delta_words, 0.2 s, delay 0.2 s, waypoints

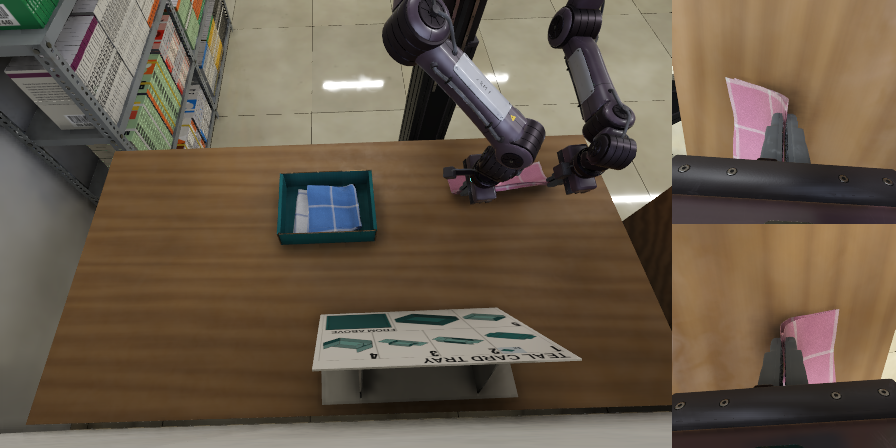R 324 817 530, -2 96 29, -10 -29 95, 3. L 561 817 555, -3 96 29, 9 30 -95, 3. Base. Camera 871, -2 88 47, 100 2 0

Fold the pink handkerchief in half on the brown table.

R right 2 down 23 near 19 tipaway 3 tipleft 1 open 2 L right 2 down 22 near 18 tipaway 2 open 1 B500500500
